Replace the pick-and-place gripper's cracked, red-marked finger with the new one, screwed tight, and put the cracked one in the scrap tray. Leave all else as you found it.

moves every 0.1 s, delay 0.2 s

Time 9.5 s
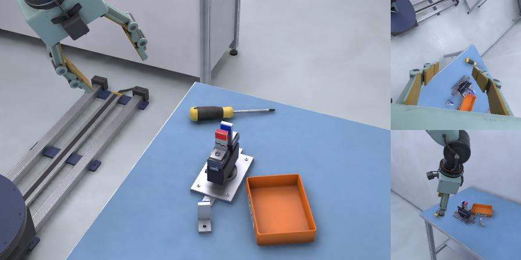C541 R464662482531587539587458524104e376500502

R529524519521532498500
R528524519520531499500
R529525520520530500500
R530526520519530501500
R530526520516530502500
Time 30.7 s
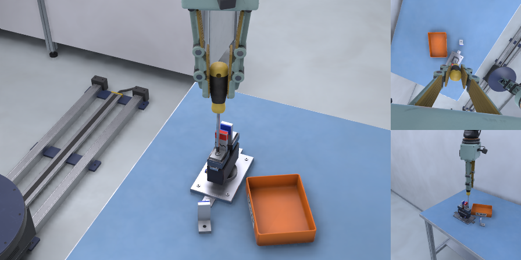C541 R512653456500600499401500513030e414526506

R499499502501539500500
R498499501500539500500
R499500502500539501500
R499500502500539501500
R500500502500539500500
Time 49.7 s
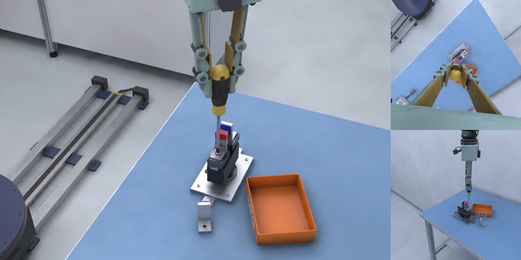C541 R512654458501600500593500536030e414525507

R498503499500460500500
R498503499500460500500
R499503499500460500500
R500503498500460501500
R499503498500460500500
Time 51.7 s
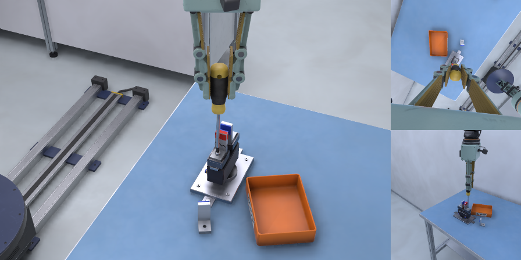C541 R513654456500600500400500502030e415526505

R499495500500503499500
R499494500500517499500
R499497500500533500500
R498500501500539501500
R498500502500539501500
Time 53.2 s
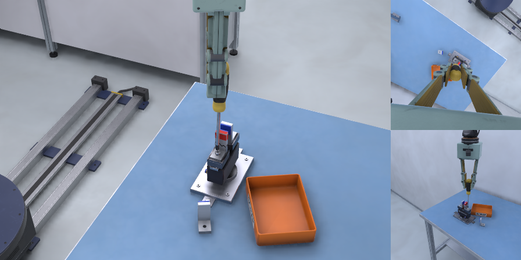C541 R511652457500600500507500600030e413524506

R501500502500539500500
R502500501500539500500
R502500501500539500500
R502500501500538499500
R502500500500538499500
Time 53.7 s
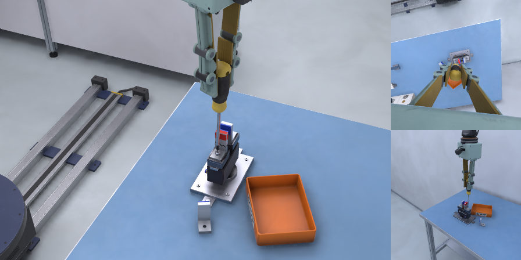C541 R512652458500600500574500568030e414525507

R501499500500539500500
R501499500500540500500
R502500500500540500500
R502500499500539500500
R502501499501540500500
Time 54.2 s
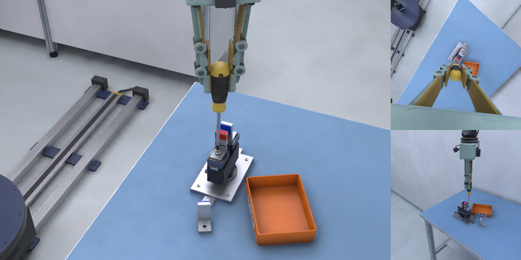C541 R513652458500600500600500499030e414525507

R501500499500540499500
R501500499500540499500
R501499499500540500500
R501500498500540500500
R500500498500540500500
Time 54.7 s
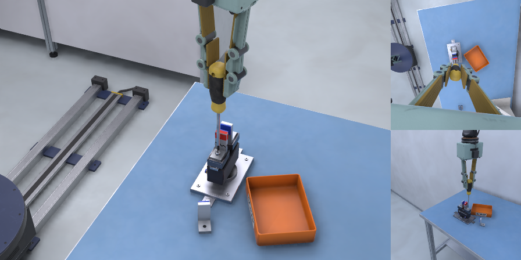C541 R514652458500600500571500430030e414526506

R500499498500539500500
R500499498500540500500
R500500498500537500500
R500500499500523500500
hold
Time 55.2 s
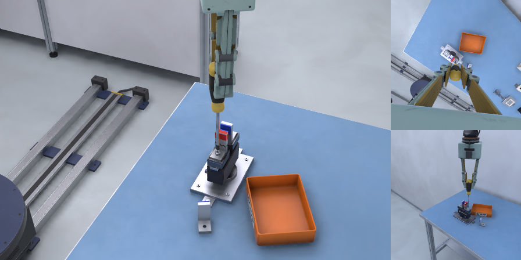C541 R514652457500600500502500400030e415526506

R500504500
R500508500500497500500
R500507501500484500500
R500503502500468500500
R500503502500461500500
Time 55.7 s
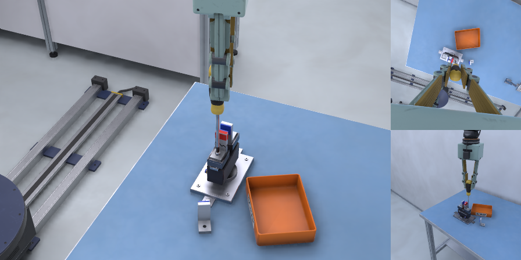C541 R514653456500600500483500401030e415527506

R500503502500460500500
R500503502500460500500
R500503502500460500500
R499503502500459500500
R499503502500459500500
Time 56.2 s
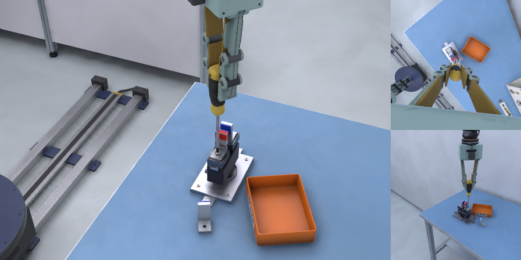C541 R514654457500600500549500413030e415526506

R498503501500460500500
R499503501501460500500
R498503501500459500500
R498503501500459500500
R499503501500460501500
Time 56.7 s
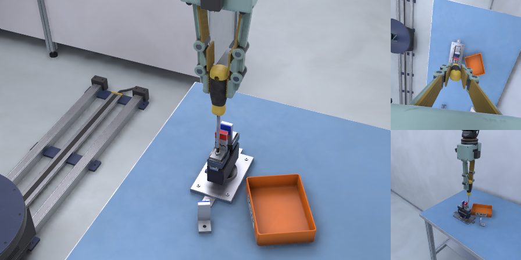C541 R513653458500600500596500471030e415526506

R499503500500460501500
R498503500500460500500
R497503500500460500500
R498503499500459500500
R499503499500459501500
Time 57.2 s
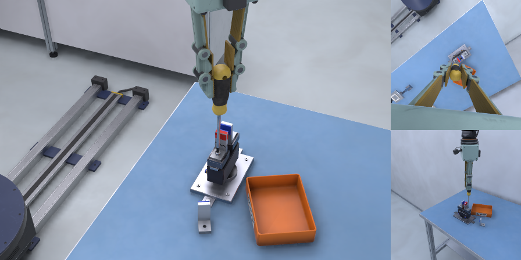C541 R512653458500600500589500546030e414525507

R499503499500460501500
R499503499500460500500
R499503498500460500500
R499503498500460500500
R500503498500459500500
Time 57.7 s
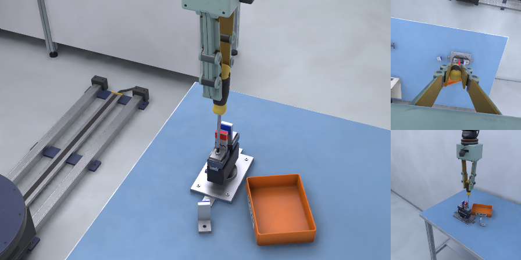C541 R512653458500600500532500595030e414525506

R499503499500459500500
R500503499500460500500
R500503498500460500500
R501503498500463500500
R500503499500477500500
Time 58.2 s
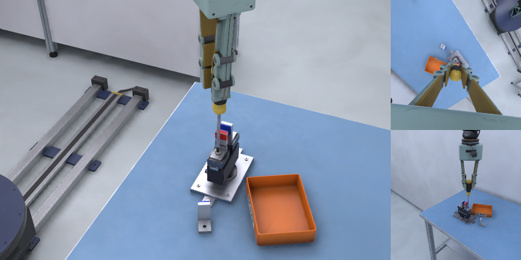C541 R511653457500600500457500590030e413525506

R500503500500492500500
hold
hold
R499498500
R497491499500501498500
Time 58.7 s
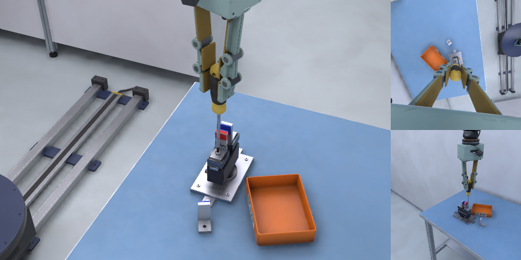C541 R512653456500600500428500570030e414525506

R495479499501504497500
R493471499503507495500
R493473499507513493500
R493480499513522492500
R493491501520531491500
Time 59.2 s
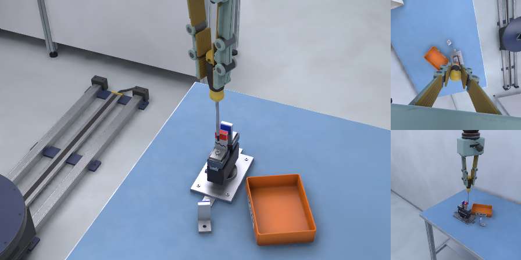C541 R509645456506600502435502576030e408520506

R493500503526538491500
R494507506530541492500
R495511509531541494500
R496514513532541498500
R496515516532541500500
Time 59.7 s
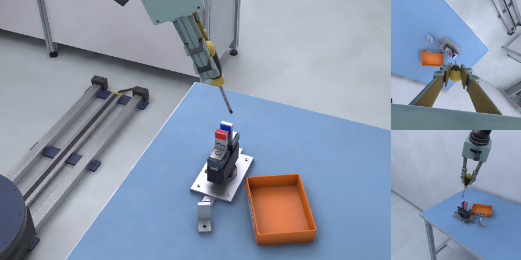C541 R506643458531590529493472596030e395514497

R497518520532540502500
R498520524533539504500
R500523526534538507500
R501525529534538508500
R504527533533537510500
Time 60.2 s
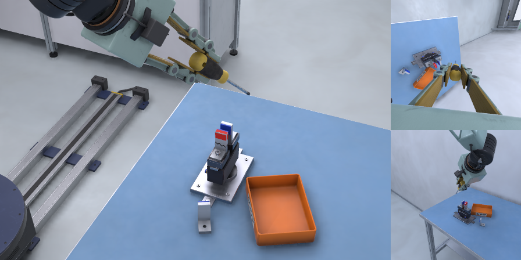C541 R505652469558569542554428544030e389513490

R505529536532537511500
R508531538532537513500
R509532540531537513500
R512533541530536513500
R513533541528535513500
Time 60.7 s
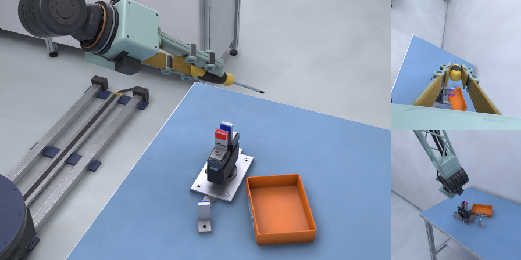C541 R508668487575558533566442452030e396516493

R515531541526533512500
R516529540524532511500
R513523533518527509500
R509516523511518506500
R504508512506510503500
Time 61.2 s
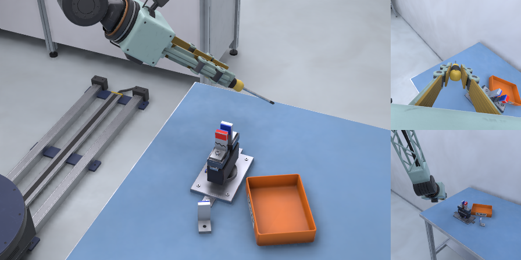C541 R516685508577562514525491404030e412521511

R502503505
hold
R501499500
hold
hold
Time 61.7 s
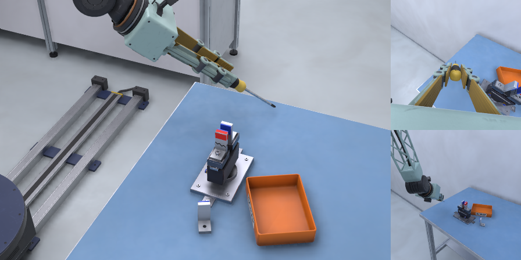C541 R518688513576564509512500401030e416522519

R497507500
R494515500
R491525499
R487531498
R486537498
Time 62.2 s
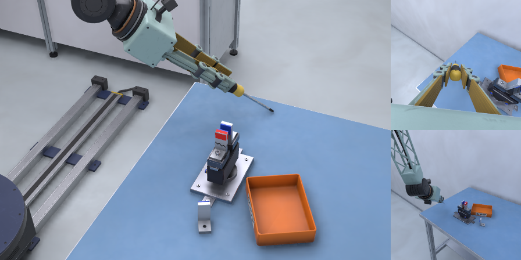C541 R516692513576564509513499401030e418524518

R487537499
R490532499
R493527499
R496518500
R499509500
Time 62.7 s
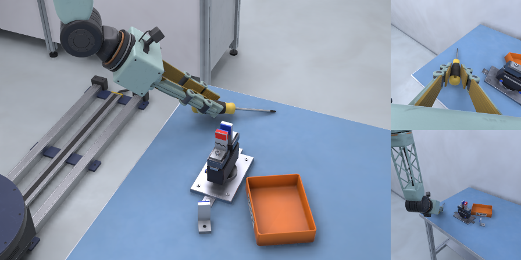C541 R510709512577563509513500401031e428538511

R500504500
R500503500500500502529
hold
hold
hold
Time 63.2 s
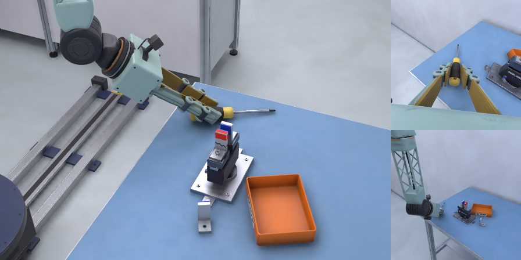C541 R509713512577564510513500401037e430542510

hold
hold
hold
hold
R500494500
R500486500499498498500
